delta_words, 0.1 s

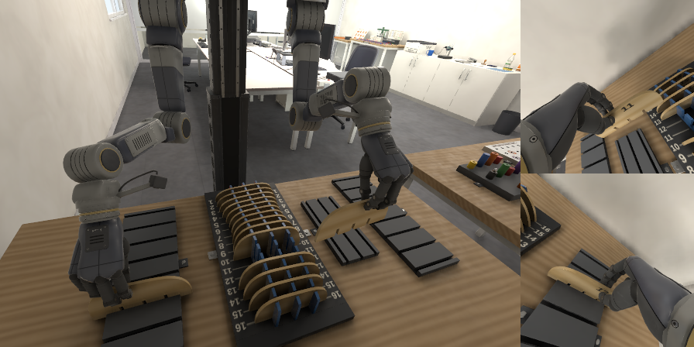R -230 446 239, 2 100 -5, 29 -6 -95, 14, tips 15 32 124, 24 61 126, 7 61 125, -10 40 66, -21 39 59. L 245 312 362, 2 100 -6, -32 6 95, 1, tips 15 -38 124, 24 -54 125, 6 -53 126, -10 -42 56, -22 -42 51. Base. Camera 517, 4 58 82, 100 -6 0

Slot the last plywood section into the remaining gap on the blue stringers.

R right 0 open 1t500499500i500500500m500500500r500500500l500500500 L left 53 down 1 away 1 tipaway 0 close 1t500483494i498507497m499509496r500500500l501501500
